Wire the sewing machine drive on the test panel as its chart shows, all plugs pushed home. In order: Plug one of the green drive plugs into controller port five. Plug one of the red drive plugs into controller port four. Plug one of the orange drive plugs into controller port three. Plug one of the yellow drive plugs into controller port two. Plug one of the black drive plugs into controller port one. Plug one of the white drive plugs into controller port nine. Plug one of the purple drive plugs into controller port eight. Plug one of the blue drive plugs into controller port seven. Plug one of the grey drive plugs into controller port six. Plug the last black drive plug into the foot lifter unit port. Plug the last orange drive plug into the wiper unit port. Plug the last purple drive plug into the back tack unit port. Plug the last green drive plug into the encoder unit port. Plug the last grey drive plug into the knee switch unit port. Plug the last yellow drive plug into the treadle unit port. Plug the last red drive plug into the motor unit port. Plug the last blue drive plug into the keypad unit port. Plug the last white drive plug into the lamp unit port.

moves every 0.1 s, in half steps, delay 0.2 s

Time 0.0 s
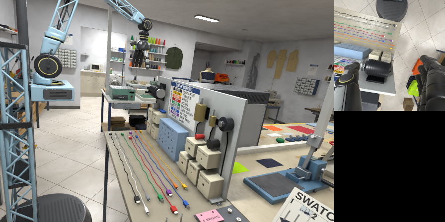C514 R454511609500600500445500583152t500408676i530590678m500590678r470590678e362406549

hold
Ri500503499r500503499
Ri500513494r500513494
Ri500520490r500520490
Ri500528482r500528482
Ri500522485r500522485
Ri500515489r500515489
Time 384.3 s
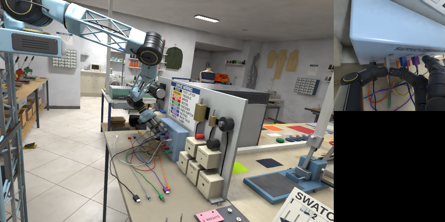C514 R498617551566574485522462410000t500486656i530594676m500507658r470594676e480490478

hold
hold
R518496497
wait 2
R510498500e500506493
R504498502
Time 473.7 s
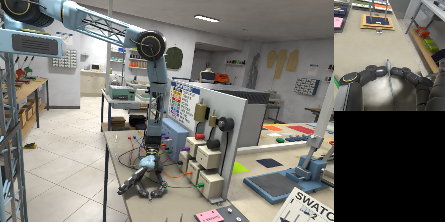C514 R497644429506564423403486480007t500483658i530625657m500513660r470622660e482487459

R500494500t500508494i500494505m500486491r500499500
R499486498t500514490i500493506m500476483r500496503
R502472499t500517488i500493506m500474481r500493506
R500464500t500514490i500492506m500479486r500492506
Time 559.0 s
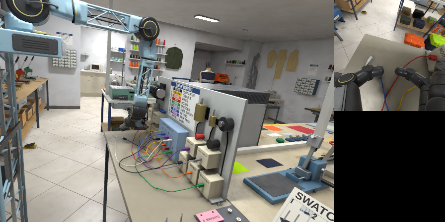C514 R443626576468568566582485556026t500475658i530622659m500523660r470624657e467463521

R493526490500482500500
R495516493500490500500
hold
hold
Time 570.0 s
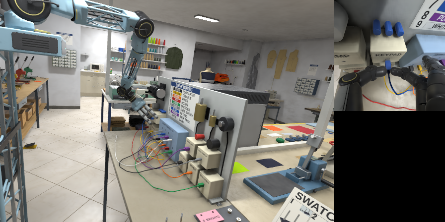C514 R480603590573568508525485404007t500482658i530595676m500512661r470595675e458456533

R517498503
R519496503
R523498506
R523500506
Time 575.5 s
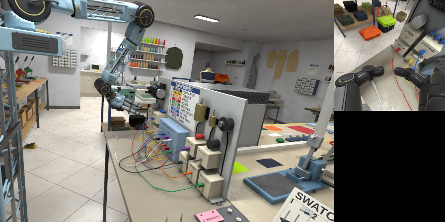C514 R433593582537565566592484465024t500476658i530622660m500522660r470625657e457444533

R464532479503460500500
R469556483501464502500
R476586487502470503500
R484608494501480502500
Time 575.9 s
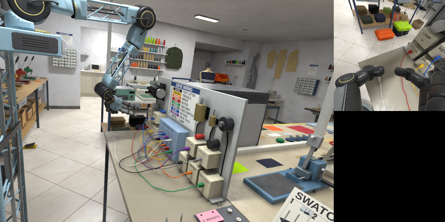C514 R425598578517564575598484491024t500476658i530622660m500522660r470625657e460447530

R493616497501488502500
R498606501500494500500e495600503
R500594500500496500500e491588504
R500574500e489568505
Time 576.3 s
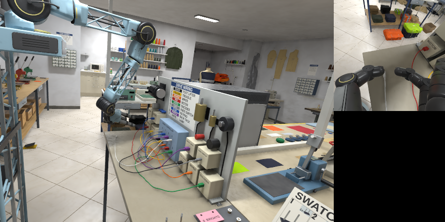C514 R422619577507563577599485504024t500476658i530622660m500522660r470625657e462466529

R500552500e493550500
R500528500e496524501
R499512498e497510502
hold
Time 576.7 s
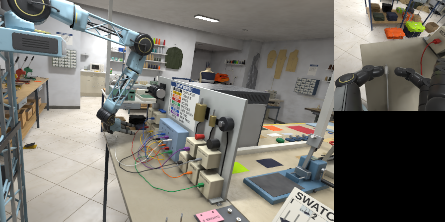C514 R422633577506563577599485505024t500476658i530622660m500522660r470625657e460481529

hold
hold
R501514504
R501528509
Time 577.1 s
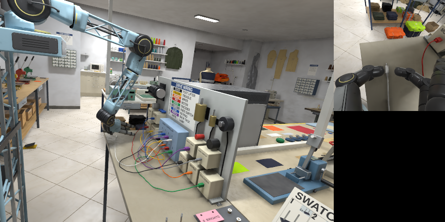C514 R422634577506563577599485505024t500476658i530622660m500522660r470625657e460483529

R502540510
R500542507
R501538504
R500530500
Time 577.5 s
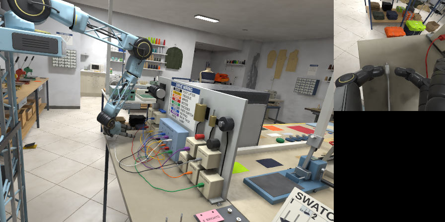C514 R422640579506563577599485505024t500476658i530622660m500522660r470625657e459487529

R500516500
hold
hold
Rr500499501
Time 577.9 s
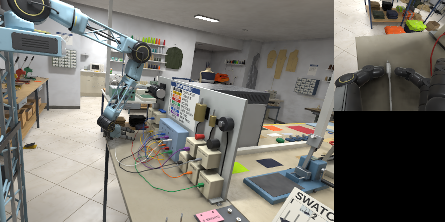C514 R422644579506563577599485505023t500476657i530622660m500522660r470625656e458492529

Rt500499501
hold
R500504497t500499502
R500494497r500498502
R498482497
R496470498e502476506
R493464497t500500499r500499500e501468509
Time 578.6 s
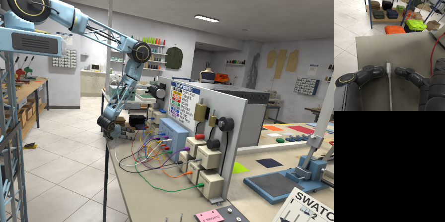C514 R422644579506564577599485505023t500476658i530622660m500522660r470625656e458491529

R493462497r500501499
R494464499
R497470500
R496478498
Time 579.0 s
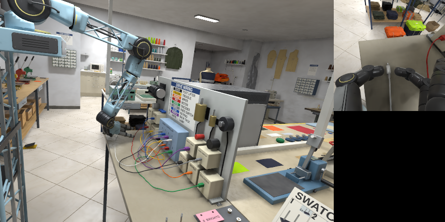C514 R421637578506564577599485505024t500476658i530622660m500522660r470623658e459486530

R499486498
hold
hold
hold
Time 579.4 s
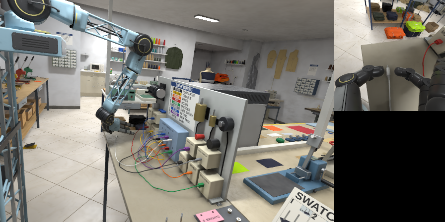C514 R420632578506564577599485505024t500476658i530622660m500522660r470625657e459481530

R491486494496500501500
R486476490492500499500
R495486493488500496500
R509508499484500494500
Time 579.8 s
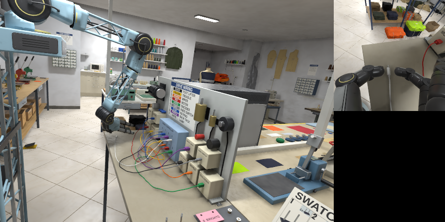C514 R420631577506565576599485505024t500476658i530622660m500522660r470625657e459480530

R518522502485500496500
R517524503
R511516502
hold
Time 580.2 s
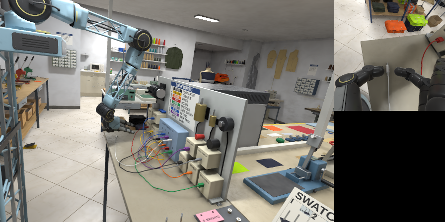C514 R421633577508571570598483506024t500476658i530622660m500522660r470625657e457475535

hold
hold
R500514503497502500500
R501528504
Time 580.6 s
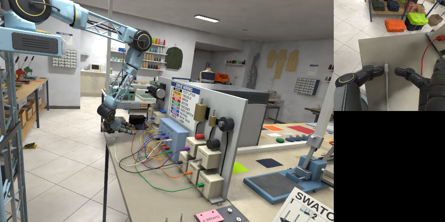C514 R422634577508572569598483507024t500476658i530622660m500522660r470625657e457476535

R499538506500504500500e489536508
R501538504
R500534503
R498526501
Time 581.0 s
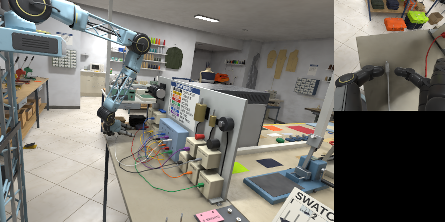C514 R422640578509572569598483505024t500476658i530622660m500522660r470625657e455480536

R500514500
hold
hold
Rt500501501i500503497m500498500
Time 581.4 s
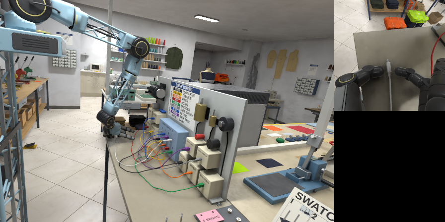C514 R422644579509572569598483505023t500476657i530622660m500522660r470625657e454485536

Rt500504501m500495500
Rm500495500
Rt500504500m500495500
Rt500504500m500495500
Rm500495500
Rt500503500m500495500
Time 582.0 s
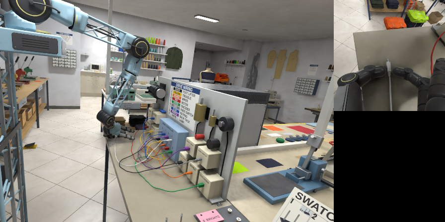C514 R422644578509572569598483505015t500479658i530621660m500518660r470625657e454485536

Rt500504500m500495500
Rt500504500m500495500
Rt500501500m500499500
Rt500506496i500502498m500489494r500497503
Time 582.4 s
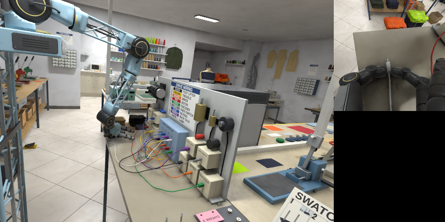C514 R422644578509572569598483505007t500482658i530621660m500512660r470625657e454485536

Rt500512492i500498501m500480486r500493506
Ri500494505m500480487r500493506
Rt500509494i500492506m500485491r500493506
Ri500494504r500492506
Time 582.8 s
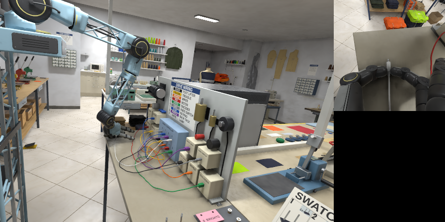C514 R422644578509572569598483505005t500483659i530619662m500512661r470623659e454485536

Rt500510494i500495503m500484491r500492506
Ri500495503r500492506
Rt500511493i500493504m500482489r500492506
Rt500513492i500493504m500479487
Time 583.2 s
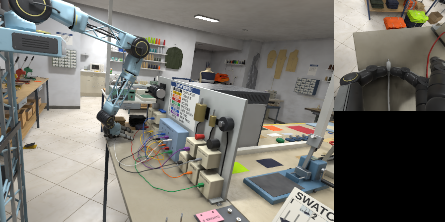C514 R422644578510572569598483504005t500483659i530610669m500512661r470616664e454485536

Rt500515490i500494504m500476484
R498500501t500517489i500494503m500474482
R497494500t500519487i500496502m500471480
R497486500t500520486i500499500m500470478
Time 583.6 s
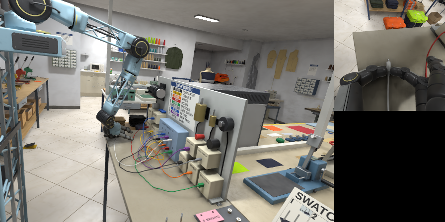C514 R422644578510572569598482504005t500483659i530603673m500511661r470613667e454485536

R498476501i500498501
R500466500t500520487i500497501m500472480
R501462502t500516489i500495502m500476484r500497502
R500462500t500513492i500494502m500481489r500496502
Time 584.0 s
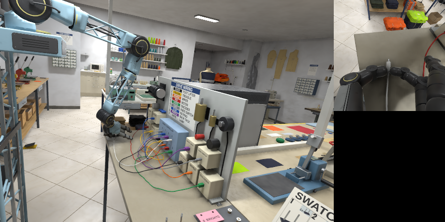C514 R422641578510572569598483504005t500483660i530599674m500511661r470609670e455483536

R500470500t500511493i500495502m500484491r500498501
R502478499i500497501
Ri500499500r500498501
Ri500501499
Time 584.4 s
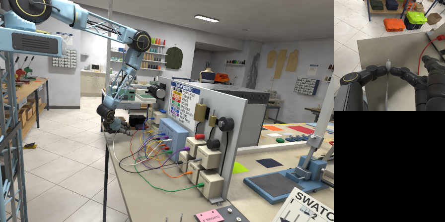C514 R422634578509572569598483504005t500483660i530593677m500511661r470604672e456476536

hold
hold
R505486504500506500500
R510468508500512497500e494470512
R518446512499520496500t500512492i500502500m500482489r500499500e488452518
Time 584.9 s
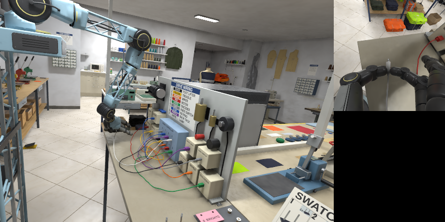C514 R422633578509572569598483505005t500483660i530593676m500511661r470603673e456475536

R520432515498528494500
R526418521499534491500t500514491m500480487r500498501
R530412525499538491500t500516490m500477485r500497501
R532416529497538492500t500517489m500474482r500496502
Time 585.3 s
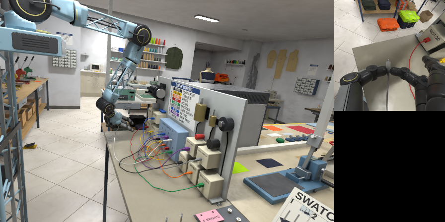C514 R426624580520572567598481492005t500483660i530595676m500511661r470601674e455466538

R533428530496538491500t500519487m500472480
R533446530496538491500t500521486m500470477r500497501
R534460535496540491500e461464535
R536474538494540492500r500498501e459478536
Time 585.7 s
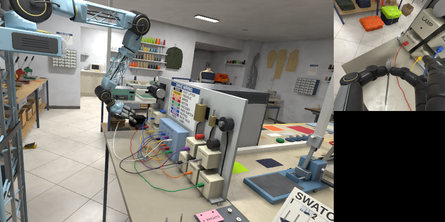C514 R432607585539571558592476468005t500483660i530595676m500511661r470598675e451452542

R535486539494540492500r500498501e459488539
R537492540494540492500e466500531
R537496543494540492500e467506530
R539498541493540493500e469510529
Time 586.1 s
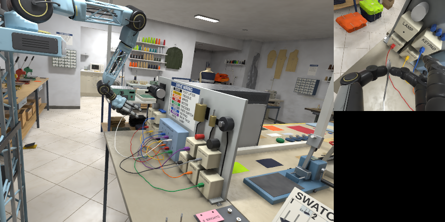C514 R440601592557570543578470446004t500483660i530595676m500511661r470596676e444446548

R537496543494540495500
R539498541492538496500
R540500540492536496500
R544506542492534496500
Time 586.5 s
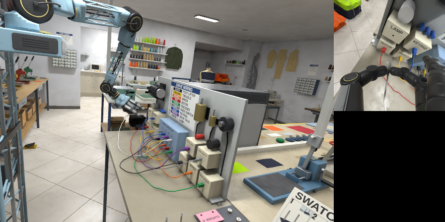C514 R448600600569569523559465428004t500483660i530595676m500511661r470594677e438448553

R550510543493528497500
R552516539496520498500t500519486i500499500m500472479
R553516534499512498500t500520486m500471479
R542514522500506500500t500521485m500470477
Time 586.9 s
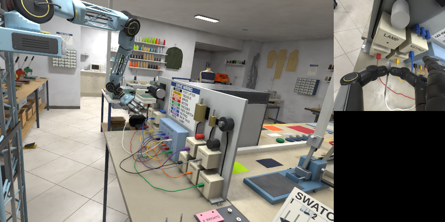C514 R457602608573568502540459418004t500483660i530595676m500511661r470594677e435454557

R530504515500502500500
R515500507
Rt500518488i500499501m500474482r500498500
Rt500515490i500495502m500479486r500495502
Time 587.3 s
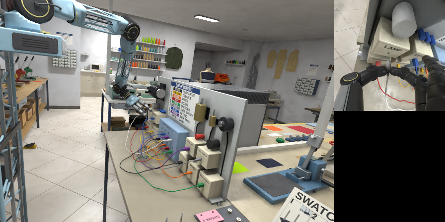C514 R466604613574568497535458416004t500483660i530594677m500511661r470594677e435460557

R500500500t500511493m500484491
Ri500498500r500499500
R500500500500502500500i500502499m500484490r500502499
R501500502500506500500
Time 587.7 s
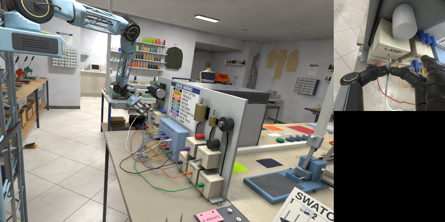C514 R466604614574567497535458416004t500483660i530590678m500511661r470591678e435460557

R502500503500508500500i500503499r500503499
R502500506500510500500
R502500506500510500500
R502498506500510500500
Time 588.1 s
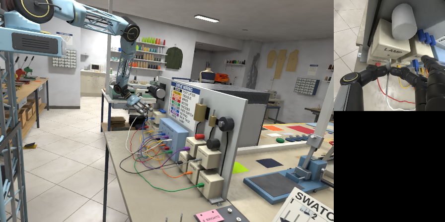C514 R467604614574567495533458415004t500483660i530592677m500511661r470592677e435461557

R503498505500510500500
R502498503500510500500
R502500503500510500500
R502500503500508500500
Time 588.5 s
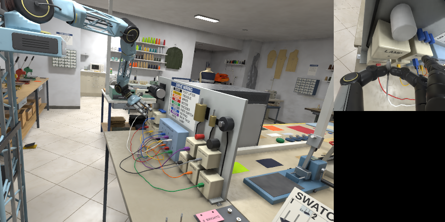C514 R467604615573568490526458413004t500483660i530593677m500511661r470593677e434463558

R502500506500508500500
R502500506500510500500
R503500505500508500500
R508500504
